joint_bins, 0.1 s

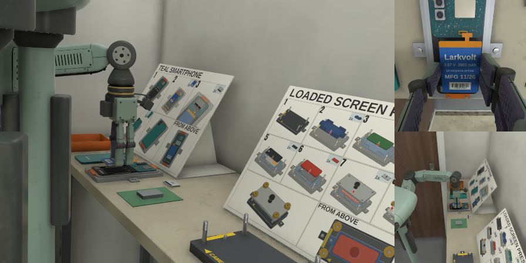R joints -26 102 75 113 73 98 -23, 592 -234 53, 1 -2 -100, -92 -40 0, 51. Torso joints 570. Base. Camera -461 -249 333, 97 -16 -19, -15 -99 8

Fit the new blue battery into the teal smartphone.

128 127 130 128 129 127 128 99 128 128 128 128
